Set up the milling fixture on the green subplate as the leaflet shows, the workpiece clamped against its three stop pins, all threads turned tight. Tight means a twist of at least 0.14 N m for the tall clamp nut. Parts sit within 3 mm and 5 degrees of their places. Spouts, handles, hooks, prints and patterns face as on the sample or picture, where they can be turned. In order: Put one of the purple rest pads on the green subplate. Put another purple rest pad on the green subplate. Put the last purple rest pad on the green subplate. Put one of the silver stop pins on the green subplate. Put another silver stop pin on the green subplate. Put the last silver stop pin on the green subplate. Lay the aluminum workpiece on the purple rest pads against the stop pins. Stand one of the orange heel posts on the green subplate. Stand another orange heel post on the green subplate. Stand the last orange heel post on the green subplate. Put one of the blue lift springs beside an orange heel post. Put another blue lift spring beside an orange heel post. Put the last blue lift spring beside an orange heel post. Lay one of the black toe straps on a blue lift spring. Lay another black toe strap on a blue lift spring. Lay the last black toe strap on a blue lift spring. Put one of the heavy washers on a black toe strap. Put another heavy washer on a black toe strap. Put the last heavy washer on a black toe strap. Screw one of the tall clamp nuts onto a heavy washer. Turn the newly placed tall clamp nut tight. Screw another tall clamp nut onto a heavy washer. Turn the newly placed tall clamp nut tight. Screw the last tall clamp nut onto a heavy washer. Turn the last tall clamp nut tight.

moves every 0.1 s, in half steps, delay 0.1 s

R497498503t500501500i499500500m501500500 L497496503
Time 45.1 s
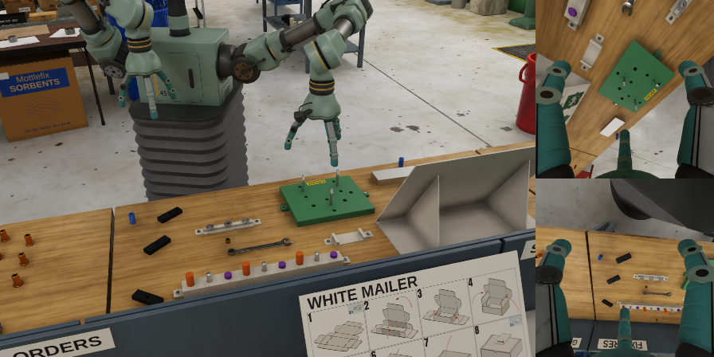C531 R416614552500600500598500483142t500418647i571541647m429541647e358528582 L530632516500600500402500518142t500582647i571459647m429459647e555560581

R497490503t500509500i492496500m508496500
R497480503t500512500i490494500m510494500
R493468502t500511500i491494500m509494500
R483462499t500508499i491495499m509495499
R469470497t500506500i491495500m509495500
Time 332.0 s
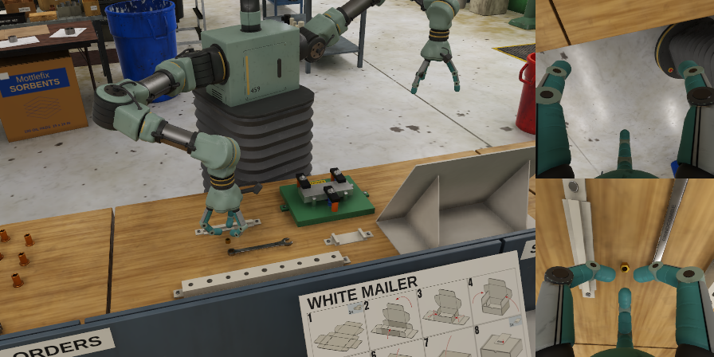C531 R469682494500600500483500401027t500478632i518511632m482511632e405599512 L633632623500600500417500444142t500582647i571459647m429459647e606559687

hold
R499498502
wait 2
R499506502500502500500
R497514500500506500500
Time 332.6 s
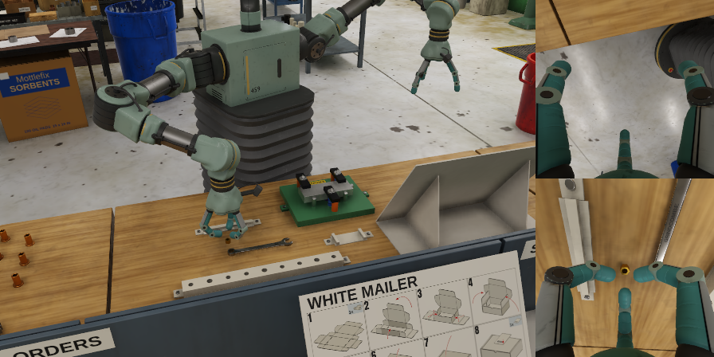C531 R469683494500600500483500401027t500478632i518511632m482511632e405599512 L633632623500600500417500444142t500582647i571459647m429459647e606559687

R497522500500510500500
R497526500500512500500
R499522502500510500500
R499518502500508500500
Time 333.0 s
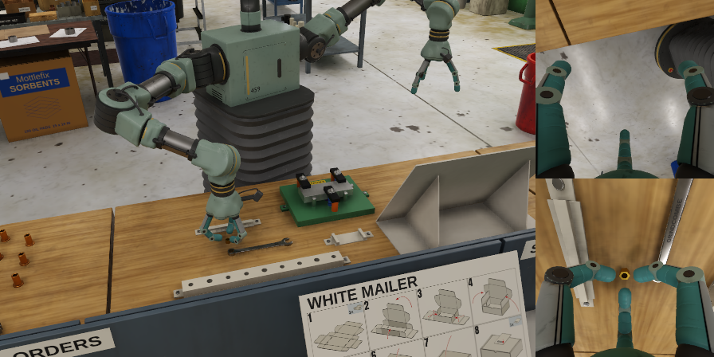C531 R469687494500600500478500402027t500478632i518511632m482511632e406601511 L633632623500600500417500444142t500582647i571459647m429459647e606559687

R499514502
R499512502
R499508502
R499504502
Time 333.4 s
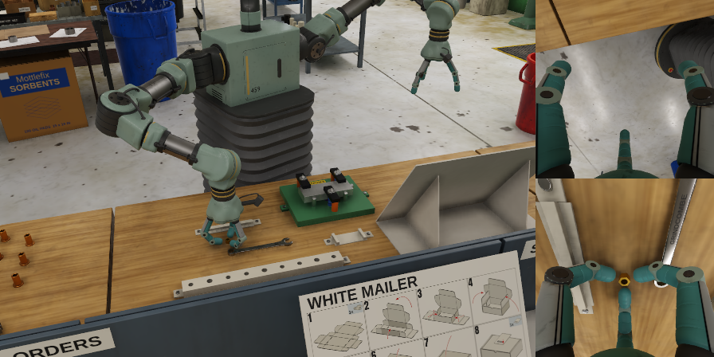C531 R469690494500600500475500403027t500478632i518511632m482511632e407603511 L633632623500600500417500444142t500582647i571459647m429459647e606559687

hold
hold
Rt500505500i496498500m504497500
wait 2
Rt500504500i496498500m504498500
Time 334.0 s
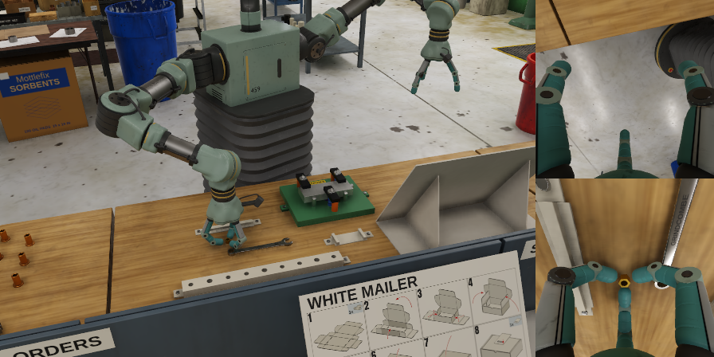C531 R469690494500600500476500403021t500482632i516509632m484509632e407603511 L633632623500600500417500444142t500582647i571459647m429459647e606559687

Ri496498500m504498500
Rt500504500i496498500m504498500
Rt500504500i496498500m504498500
Rt500502500i499499500m502499500
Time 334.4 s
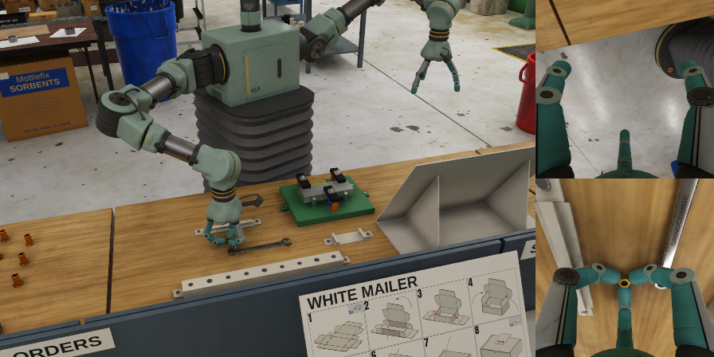C531 R469690494500600500476500403013t500485632i512507632m488507632e407603511 L633632623500600500417500444142t500582647i571459647m429459647e606559687

Rt500500499i498498498m502499498
Rt500502498i496497497m504498497
Rt500502498
Rt500503499m504497498
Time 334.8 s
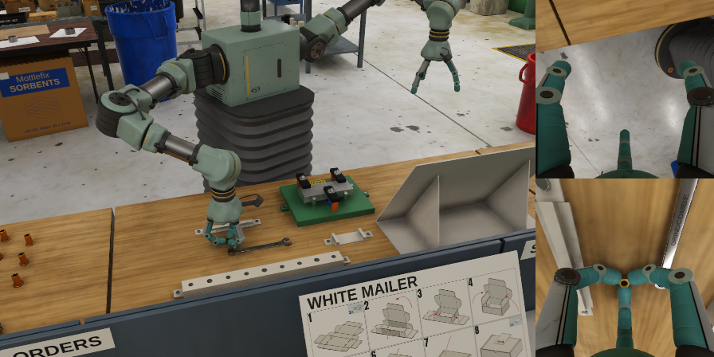C531 R469690494500600500476500403010t500486632i511506632m489506632e407603511 L633632623500600500417500444142t500582647i571459647m429459647e606559687

Ri496498498
hold
hold
R499486502t500505497i494496496m507497496
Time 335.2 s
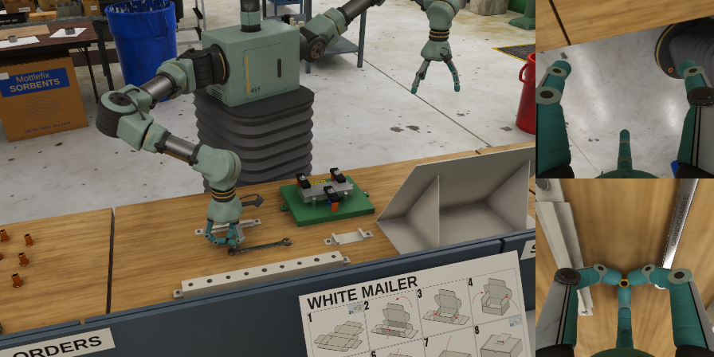C531 R469690494500600500476500403009t500487632i511506632m489506632e407603511 L633632623500600500417500444142t500582647i571459647m429459647e606559687

R499472502t500506496i492495494m509496494
R503460505
R508456509500498500500m508495494
R520462517500494500500
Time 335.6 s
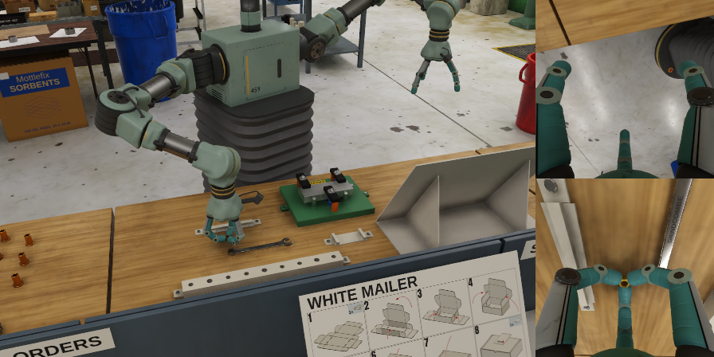C531 R469687494500600500476500403008t500487632i510506632m490506632e406602511 L633632623500600500417500444142t500582647i571459647m429459647e606559687

R530470523500488500500
R545478536500482500500
R560480546500476500500
R579478562500470500500e575480477
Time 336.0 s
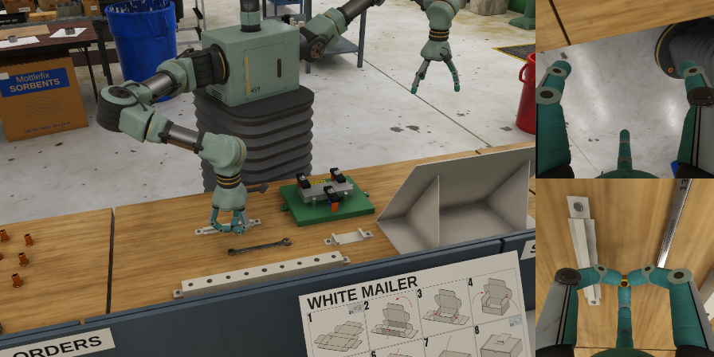C531 R474682498500600500481500402008t500487632i510506632m490506632e409599510 L633632623500600500417500444142t500582647i571459647m429459647e606559687

R592474571500466500500
R601472578500462500500
R603472580500460500500
R604472581500460500500
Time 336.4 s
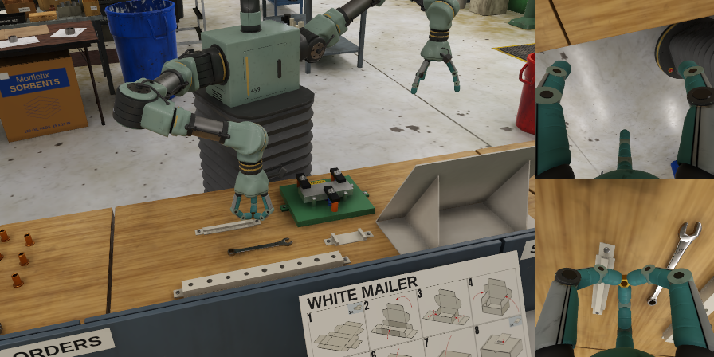C531 R486679507500600500497500400008t500487632i510506632m490506632e422596507 L633632623500600500417500444142t500582647i571459647m429459647e605560687

R603472580501460498500
R603472580501460498500
R603472580501460498500
R603472580501460498500
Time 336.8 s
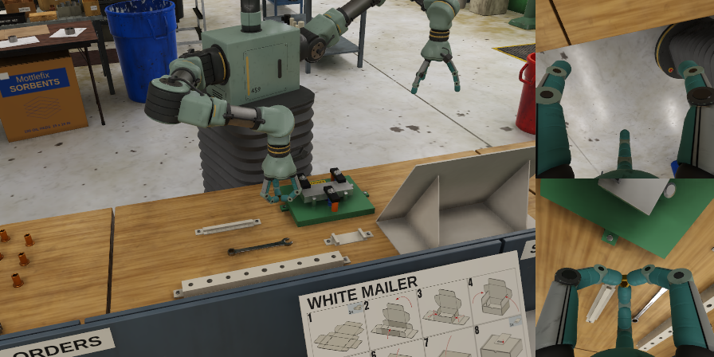C531 R504675520499600500520500402008t500487632i510506632m490506632e442593505 L633632623500600500417500444142t500582647i571459647m429459647e605559687

R604472581501460498500
R603472580501460498500
R603470580500460500500
R600472577500462500500
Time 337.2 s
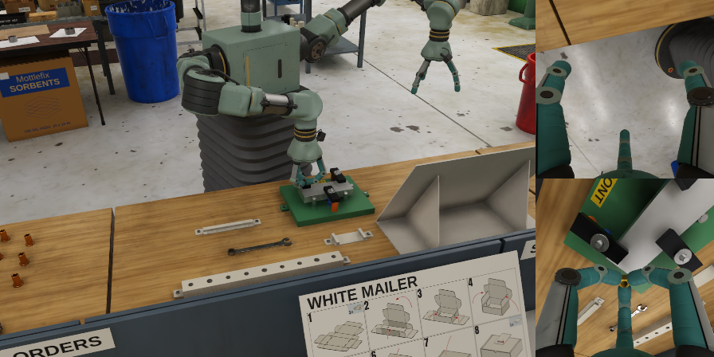C531 R524670535500600500545501411008t500487632i510506632m490506632e463590508 L633632623500600500417500444142t500582647i571459647m429459647e605559687

R597472575500464500500
R582478564501468498500
R568484553501474498500
R549500539500480497500
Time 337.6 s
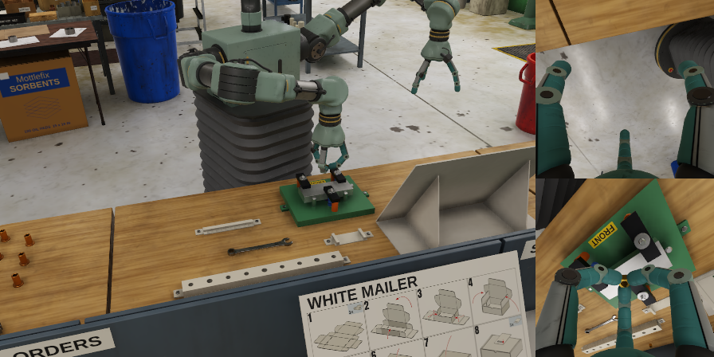C531 R541666548499600500563501422008t500487632i510506632m490506632e482587515 L633632623500600500417500444142t500582647i571459647m429459647e605559687

R534514529500488497500
R519528518
R508532509
R500524503500498500500
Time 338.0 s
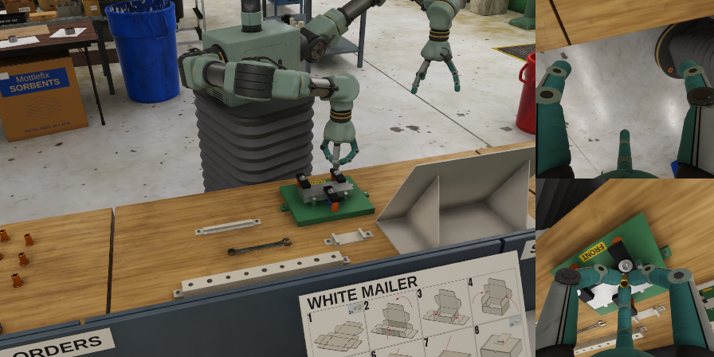C531 R549667553500600500570500429008t500487632i510506632m490506632e490588519 L633632623500600500417500444142t500582647i571459647m429459647e605559687

hold
hold
R497498500
hold
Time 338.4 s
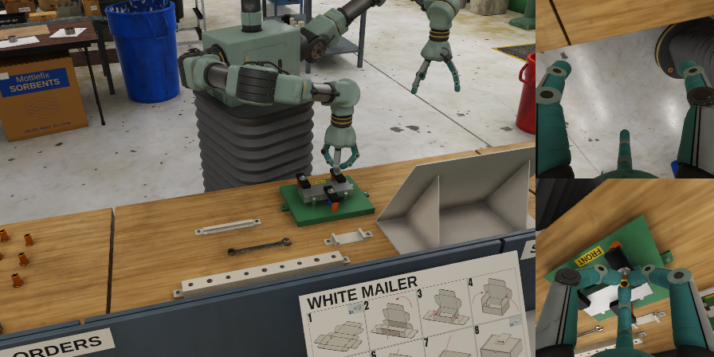C531 R549671554500600500571500429008t500487632i510506632m490506632e491590519 L633632623500600500417500444142t500582647i571459647m429459647e605559687

hold
R497500500
R497502500
R497506500
R497506500
R497506500
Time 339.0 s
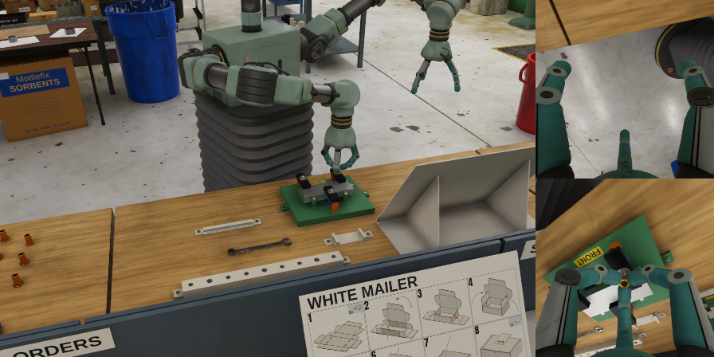C531 R549671554500600500571500429008t500487632i510506632m490506632e491591519 L633632623500600500417500444142t500582647i571459647m429459647e605559687

R497504500
hold
R497500500
hold
hold
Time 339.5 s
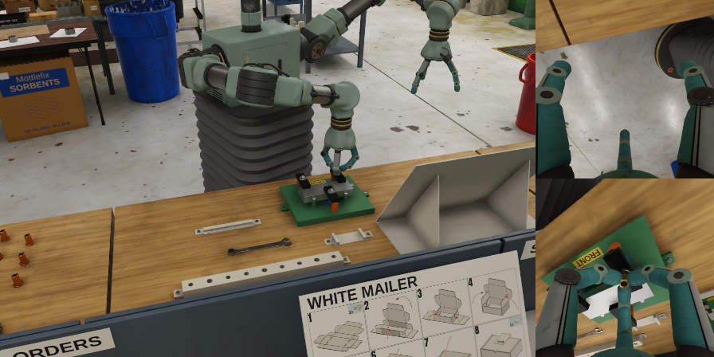C531 R549672554500600500571500429008t500487632i510506631m490505632e491591519 L633632623500600500417500444142t500582647i571459647m429459647e605559687

R497500500500532500500
R497500500500566500500
R497500500500604500500
R497500500500624500500
R497500500500636500500e500536494
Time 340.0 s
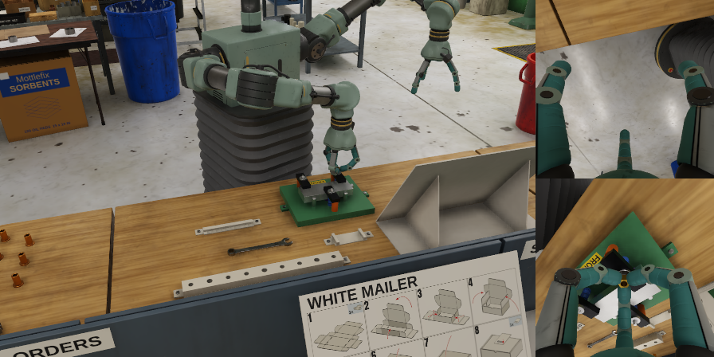C531 R549672554500600500547500412008t500487632i510506631m490505632e491593519 L633632623500600500417500444142t500582647i571459647m429459647e605559687

R497500500499640502500
R497500500499642502500
R497500500497642500500
R497500500498640499500
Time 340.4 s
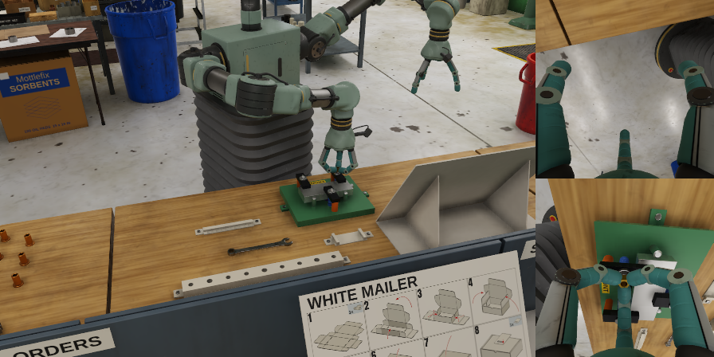C531 R549672553499600500471500404008t500487632i510506631m490505632e490598518 L633632623500600500417500444142t500582647i571459647m429459647e606559687

R497500500498640499500
R497500500500640500500e498542499
R499500502500642500500
R499498502500642500500
